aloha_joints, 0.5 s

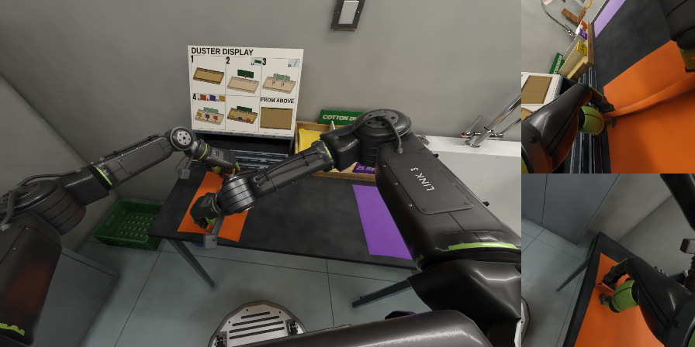R joints 92 14 -110 112 50 -45 55, 376 102 8, 5 0 -100, 46 89 2, 14, tips 15 30 124, 23 58 125, 7 62 125, -10 41 66, -21 40 59. L joints 76 28 -84 72 107 -54 -64, 561 44 11, 19 -6 -98, 8 100 -5, 3, tips 15 -36 125, 24 -51 125, 6 -57 125, -10 -40 66, -22 -40 59. Torso joints 397. Base. Head -8 47. Camera 103 -10 507, 67 -10 -73, -14 -99 0
[1.327, 0.481, -1.469, 1.257, 1.874, -0.948, -1.123, 0.03, 0.015, -0.036, 0.125, 0.024, -0.051, 0.125, 0.006, -0.057, 0.125, -0.010, -0.040, 0.066, -0.022, -0.040, 0.059, 1.600, 0.236, -1.922, 1.953, 0.868, -0.783, 0.953, 0.15, 0.015, 0.030, 0.124, 0.023, 0.058, 0.125, 0.007, 0.062, 0.125, -0.010, 0.041, 0.066, -0.021, 0.040, 0.059, 0.397, 0.000, 0.000, 0.000, -0.140, 0.819]

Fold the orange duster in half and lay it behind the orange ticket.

[1.330, 0.481, -1.472, 1.256, 1.870, -0.953, -1.121, 0.00, 0.015, -0.047, 0.125, 0.024, -0.047, 0.125, 0.006, -0.047, 0.125, -0.010, -0.040, 0.066, -0.022, -0.040, 0.059, 1.599, 0.231, -1.921, 1.949, 0.869, -0.785, 0.954, 0.00, 0.015, 0.040, 0.124, 0.024, 0.048, 0.125, 0.007, 0.054, 0.125, -0.010, 0.041, 0.066, -0.022, 0.040, 0.059, 0.397, 0.000, 0.000, 0.000, -0.140, 0.819]
